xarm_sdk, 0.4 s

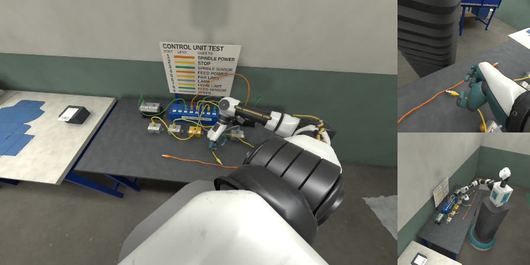R 232 -338 120, -41 2 -91, 17 98 -5, 13, tips 17 27 106, 17 67 108, 6 43 74, -10 41 66, -21 39 60. Base. Head -39 55. Camera 47 -51 730, 44 -36 -82, -63 -77 0
arm.set_servo_cartesian([231.7, -338.3, 120.0, -176.6, -23.7, 169.0])
arm.set_gripper_position(118)
arm.move_thumb(17.0, 27.0, 106.4)
arm.move_index(17.3, 67.4, 107.6)
arm.move_middle(6.4, 43.2, 73.9)
arm.move_ring(-9.9, 40.6, 65.6)
arm.move_little(-20.8, 38.9, 59.6)
base.move(0.0, 0.0, 0.0)
head.move(-39.3, 55.0)

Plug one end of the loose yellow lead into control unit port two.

arm.set_servo_cartesian([230.7, -337.5, 110.0, -176.5, -23.7, 169.0])
arm.set_gripper_position(124)
arm.move_thumb(17.1, 26.9, 106.4)
arm.move_index(17.2, 67.1, 106.8)
arm.move_middle(6.4, 43.2, 74.0)
arm.move_ring(-9.9, 40.6, 65.1)
arm.move_little(-20.7, 39.1, 59.2)
base.move(-0.3, -0.2, 0.0)
